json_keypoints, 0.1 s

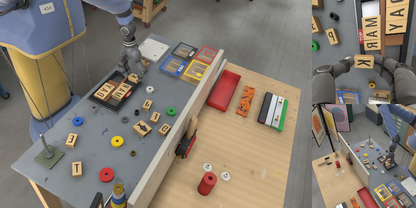R 608 47 86, 15 4 -99, -99 2 -15, 51, tips 0 -37 176, 15 36 178, -15 37 178. Base. Camera 1172 -743 938, -32 60 -73, 82 56 11
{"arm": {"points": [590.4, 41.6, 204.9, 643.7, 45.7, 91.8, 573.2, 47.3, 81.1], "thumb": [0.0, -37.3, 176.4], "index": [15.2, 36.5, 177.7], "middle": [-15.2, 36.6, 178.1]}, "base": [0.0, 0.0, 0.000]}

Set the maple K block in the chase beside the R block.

{"arm": {"points": [581.1, 38.6, 195.1, 618.5, 42.7, 77.7, 562.3, 37.9, 73.3], "thumb": [0.0, -28.8, 174.5], "index": [15.2, 29.7, 176.3], "middle": [-15.2, 28.9, 176.5]}}
